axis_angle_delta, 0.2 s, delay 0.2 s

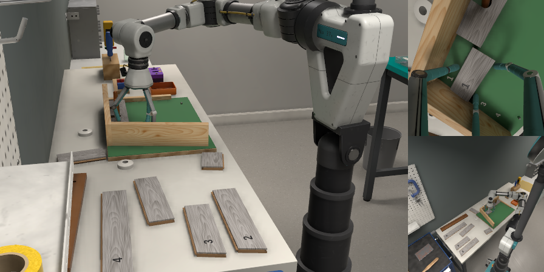R 444 -404 27, 3 -1 -100, -98 17 -3, 93, tips 0 -52 199, 47 27 199, -47 26 199. Base. Camera 783 961 614, -35 -85 -40, -93 37 1

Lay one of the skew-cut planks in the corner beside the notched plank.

position: -0.7 0.1 0.9; rotation: -0.15 -0.99 0.00 19.7; gripper: 6.6; thumb: 0.0 0.9 -0.1; index: -1.1 -0.6 0.0; middle: 1.1 -0.6 -0.1
base: 0.0 0.0 0.0
